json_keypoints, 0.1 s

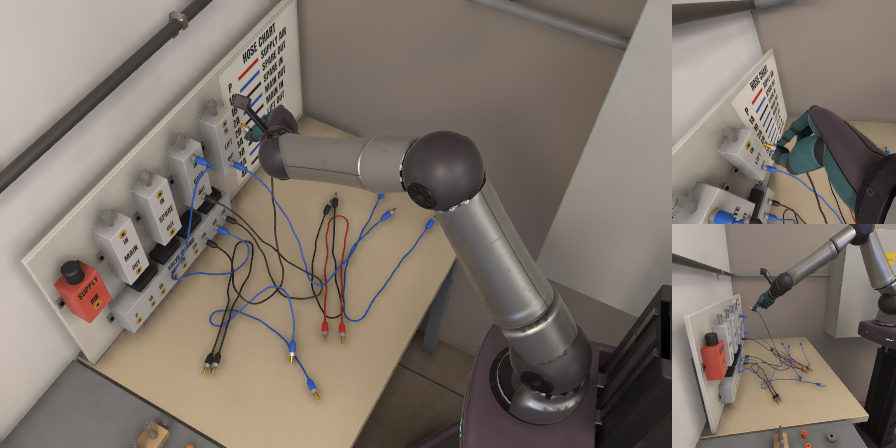R 648 -347 324, 68 -22 -69, -30 -95 1, 3, tips 15 33 125, 16 56 126, 7 45 63, -10 43 56, -22 42 51. Base. Camera 245 507 1280, 16 -57 -80, -96 -27 0
{"arm": {"points": [565.9, -320.1, 407.3, 651.4, -336.0, 323.9, 644.5, -357.6, 324.1], "thumb": [15.0, 33.2, 124.7], "index": [16.1, 56.4, 125.8], "middle": [6.5, 45.4, 63.1], "ring": [-9.8, 43.1, 56.2], "little": [-21.6, 42.0, 50.9]}, "base": [0.0, 0.0, 0.000]}

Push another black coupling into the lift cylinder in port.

{"arm": {"points": [601.9, -338.4, 417.7, 668.9, -346.4, 318.0, 663.5, -365.7, 317.9], "thumb": [16.0, 43.2, 121.7], "index": [17.4, 47.1, 123.0], "middle": [6.5, 45.4, 62.9], "ring": [-9.8, 42.8, 55.6], "little": [-21.4, 41.5, 51.1]}}
